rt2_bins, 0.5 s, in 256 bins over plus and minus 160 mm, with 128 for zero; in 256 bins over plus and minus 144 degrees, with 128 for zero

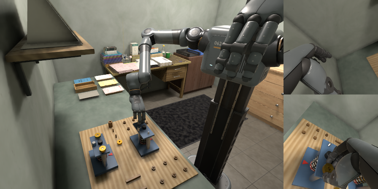R 484 -229 151, -1 0 -100, 48 88 0, 21, tips 18 28 123, 25 66 125, 6 66 124, -13 41 57. L 578 181 586, 0 0 -100, -100 -1 0, 96, tips 17 13 122, 29 -106 123, 6 -107 125, -18 -107 121. Base. Camera 918 281 674, -57 -66 -48, -76 65 1

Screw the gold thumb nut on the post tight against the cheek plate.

0 127 129 129 128 128 98 238 127 126 129 128 129 128 128 129 129 128 129 128 128 128 128 128 128 128 0 128 128 128 128 128 128 128 128 128 128 128 128 128 128 128
